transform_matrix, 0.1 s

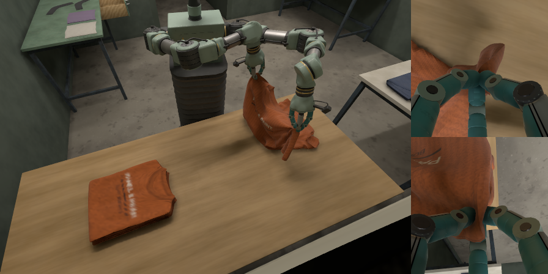R 255 284 277, -7 27 -96, -91 39 18, 1, tips 0 -11 146, 7 3 148, -7 2 148. L 606 369 261, 30 8 -95, 85 -48 22, 0, tips 0 7 148, 7 -3 147, -6 -7 148. Base. Camera 1089 -57 893, -61 5 -79, 11 99 -2
right matrix: -0.418 -0.906 -0.070 0.255 -0.882 0.385 0.272 0.284 -0.219 0.175 -0.960 0.277; gripper: 0.001; thumb: 0.000 -0.011 0.146; index: 0.007 0.003 0.148; middle: -0.007 0.002 0.148
left matrix: 0.440 0.848 0.296 0.606 0.874 -0.480 0.079 0.369 0.209 0.223 -0.952 0.261; gripper: 0.000; thumb: 0.000 0.007 0.148; index: 0.007 -0.003 0.147; middle: -0.006 -0.007 0.148
base: 0.000 0.000 0.000

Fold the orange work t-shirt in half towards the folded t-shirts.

right matrix: -0.418 -0.906 -0.070 0.255 -0.881 0.385 0.273 0.283 -0.220 0.176 -0.959 0.277; gripper: 0.041; thumb: 0.000 0.016 0.127; index: -0.029 -0.017 0.113; middle: 0.030 -0.018 0.112
left matrix: 0.440 0.848 0.296 0.606 0.873 -0.481 0.080 0.369 0.210 0.223 -0.952 0.261; gripper: 0.047; thumb: 0.000 -0.026 0.124; index: -0.028 0.016 0.112; middle: 0.031 0.017 0.111
